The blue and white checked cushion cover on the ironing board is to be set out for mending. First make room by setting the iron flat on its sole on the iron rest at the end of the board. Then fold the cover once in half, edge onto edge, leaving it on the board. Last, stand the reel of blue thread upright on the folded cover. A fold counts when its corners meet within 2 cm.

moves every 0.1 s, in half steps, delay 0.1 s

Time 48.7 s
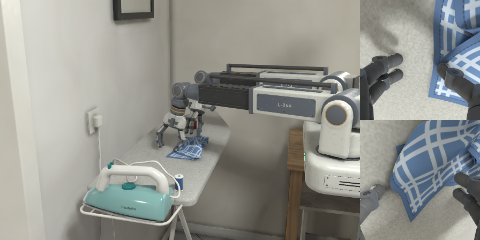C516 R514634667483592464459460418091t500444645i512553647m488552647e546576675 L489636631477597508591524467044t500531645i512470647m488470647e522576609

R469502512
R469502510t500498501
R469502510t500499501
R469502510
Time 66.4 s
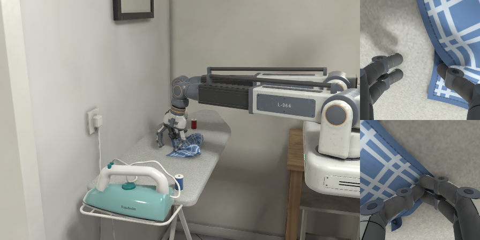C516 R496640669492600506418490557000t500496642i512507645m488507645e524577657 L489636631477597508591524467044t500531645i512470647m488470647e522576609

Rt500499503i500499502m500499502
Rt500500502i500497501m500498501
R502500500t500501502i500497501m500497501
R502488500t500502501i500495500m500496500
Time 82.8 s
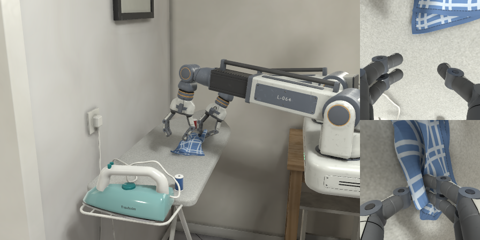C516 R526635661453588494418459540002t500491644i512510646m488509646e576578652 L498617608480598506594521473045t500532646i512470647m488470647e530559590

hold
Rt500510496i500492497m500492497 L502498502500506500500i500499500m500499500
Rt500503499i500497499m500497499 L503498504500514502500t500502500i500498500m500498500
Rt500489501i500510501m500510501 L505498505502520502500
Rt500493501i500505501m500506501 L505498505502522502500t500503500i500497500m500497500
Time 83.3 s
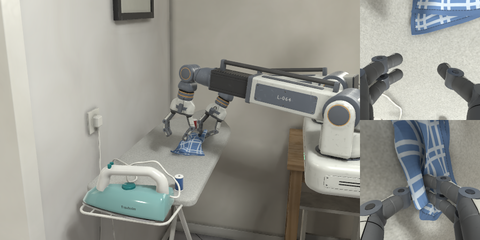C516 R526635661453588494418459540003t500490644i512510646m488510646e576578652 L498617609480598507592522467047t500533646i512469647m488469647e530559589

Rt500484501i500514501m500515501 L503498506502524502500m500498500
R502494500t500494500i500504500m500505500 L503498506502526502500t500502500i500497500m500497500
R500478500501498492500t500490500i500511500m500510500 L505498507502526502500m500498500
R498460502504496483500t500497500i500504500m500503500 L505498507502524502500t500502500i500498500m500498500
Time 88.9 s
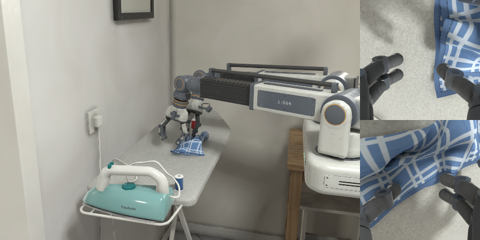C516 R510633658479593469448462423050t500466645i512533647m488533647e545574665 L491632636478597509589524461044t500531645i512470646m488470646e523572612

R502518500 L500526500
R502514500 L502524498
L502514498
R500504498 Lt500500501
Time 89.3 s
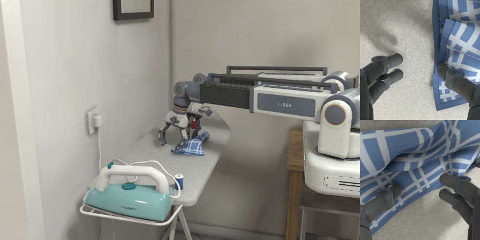C516 R511636658479593469448463423049t500468645i512533647m488533647e545577665 L492636636478597510589524460044t500531645i512470646m488470646e523576612

Rt500497501 L497500492
L492500485
Rt500496501 L489502481t500502501
L487502480
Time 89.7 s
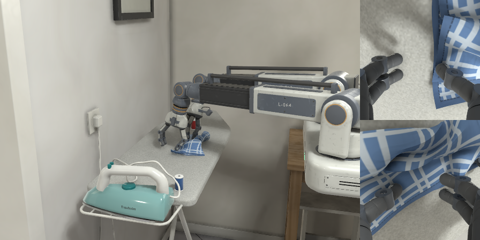C516 R511636658479593469448463423049t500468645i512533647m488533647e545577665 L491636634478597510589524460043t500530645i512470646m488470646e522576611

Rt500495501 L489502479500500500500t500503501
L489502479t500504501
L489500479
Rt500494502 L487500478
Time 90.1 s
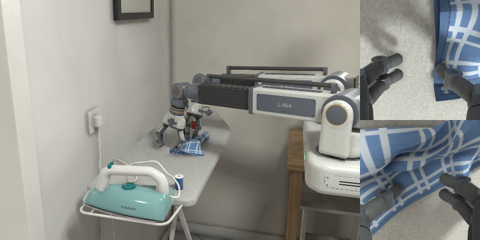C516 R511636658479593469448463423049t500467645i512533647m488533647e545577665 L489636631478597510589524461043t500530645i512470646m488470646e521576608

L487502478t500504501
L489502477t500504501
Rt500494501 L491500481
Rt500493501 L489500481
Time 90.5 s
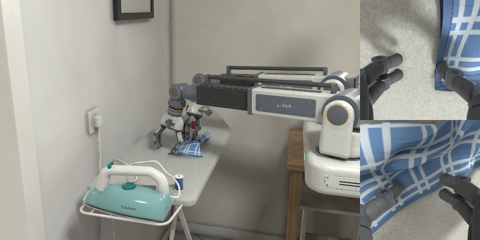C516 R511636658479593469448463423049t500467646i512533647m488533647e545577665 L487636626478597510589524461045t500531646i512470646m488470646e519576604

L492500487
hold
Rt500493501
Rt500492501
hold
L499502496
Rt500492501 L497502492
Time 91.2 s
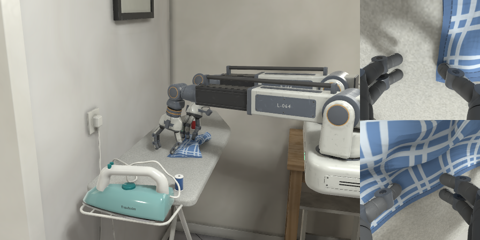C516 R511636658479593469448463423050t500467645i512533647m488533647e545577665 L486636625478597510589524461045t500532646i512470646m488470646e518576603

L497502490
L494502489
Rt500491501 L494502489t500502500
hold
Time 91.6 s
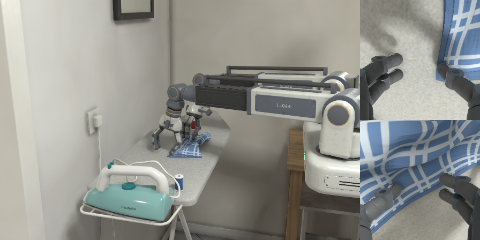C516 R511636658479593469448463423050t500467645i512533647m488533647e545577665 L485636624478597510589524461045t500532646i512470646m488470646e518576602

R500500500 L497502490
R500484500
R500466500t500491501
R500448500t500497500
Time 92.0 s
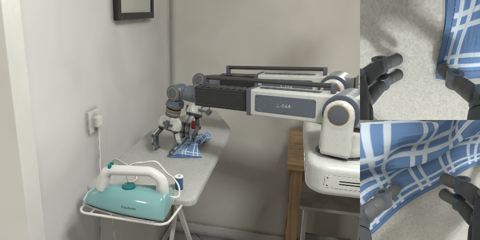C516 R510634658479593469448463423056t500460646i512533647m488533647e545574665 L485636623478597510589524461045t500532645i512470646m488470646e518576602

R504444501502498500500t500503499i500502500m500502500 Lt500502501
R510454503506492497500t500505499
R518468502511488494500t500502499i500505500m500505500 L500500498
R524476501515484492500i500504500m500504500
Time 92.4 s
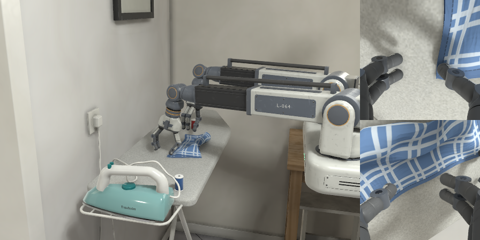C516 R512624659482594471451466420056t500462646i512535647m488535647e545566664 L485636623478597510589524461045t500532645i512470646m488470646e518576602

R531482502515480492500t500496500i500506500m500506500
R533484504515480492500i500504500m500504500
R533484504517480492500t500495500i500505500m500505500
R529486502515482492500
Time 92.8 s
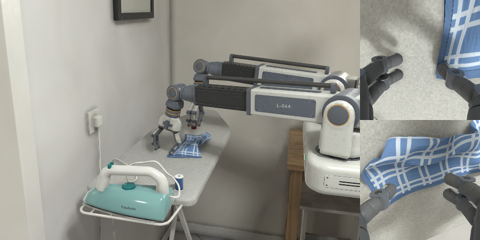C516 R518621660490597480461478411064t500459645i512540647m488540647e547562660 L485636623478597510589524461045t500532646i512470646m488470646e518576602

R524488501513486492500 Lt500501500
R514492500507492495500
hold
Lt500501501
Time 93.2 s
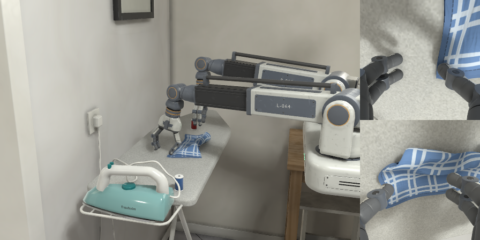C516 R522619661496599487468486406069t500456645i512543647m488543647e548560658 L485636623478597510589524461045t500532645i512470646m488470646e518576602

hold
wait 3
R500500498
hold
Lt500501500
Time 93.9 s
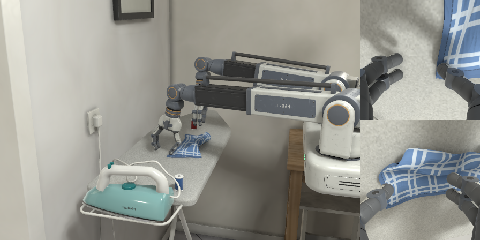C516 R522619661496599487468486406070t500456645i512543647m488543647e547560658 L485636623478597510589524461045t500532646i512470646m488470646e518576602

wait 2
R492502499504500499500t500499500i500501500m500501500
R478508499508500499500
R461516497512498496500t500497500i500503500m500503500
R449520497514498496500t500499500i500501500m500501500
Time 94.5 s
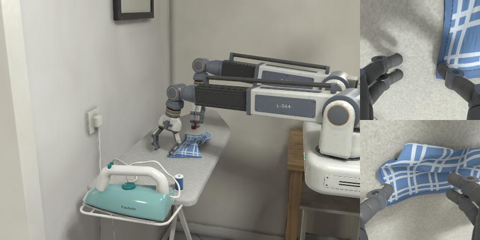C516 R518621661497600492468491406072t500455645i512544647m488544647e542562656 L485636623478597510589524461045t500532645i512470646m488470646e518576602

R451524498514498496500t500497500i500503500m500503500
R459528497512498496500
R473532498508498497500
R488534498504500499500
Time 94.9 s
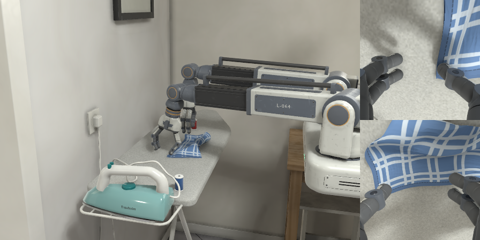C516 R509627660500600499469499405076t500453645i512546647m488546647e534565653 L485636623478597510589524461045t500532645i512470646m488470646e518576602

R500536498i500501500m500501500
R504536497
R508530497
R515518494
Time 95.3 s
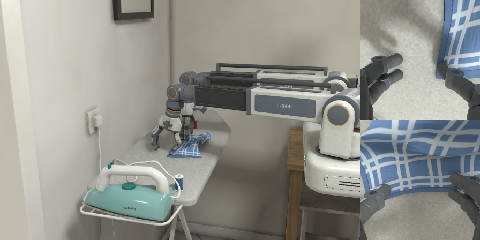C516 R509636660500600500469500405077t500452645i512547647m488547647e533573652 L485636623478597510589524461045t500532645i512470646m488470646e518576602

R521508491
R525502491
R525498491
R525496489 Lt500500501
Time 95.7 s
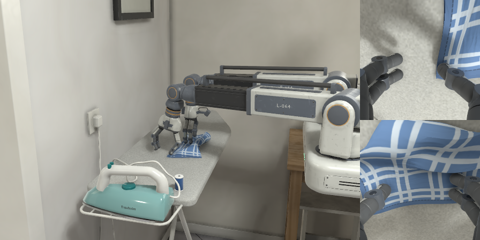C516 R514637659500600500469500405077t500452645i512547647m488547647e538574650 L485636623478597510589524461045t500532645i512470646m488470646e518576602

R525496489
R525498489
R525498491
R527498490 Lt500501500
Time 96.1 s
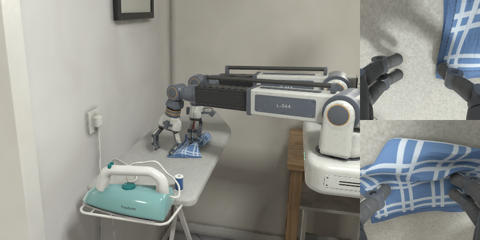C516 R518637657500600500469500405077t500452645i512547647m488547647e541574648 L485636623478597510589524461045t500531646i512470646m488470646e518576602

R527496488
R525496489
R523498491
R523498491
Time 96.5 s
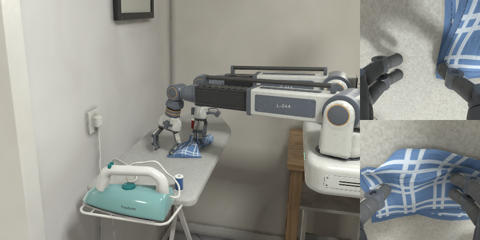C516 R524637655500600500469500405078t500452645i512547647m488547647e548574646 L485636623478597510589524461045t500532646i512470646m488470646e518576602

R517498492
hold
hold
R502498500500498500500
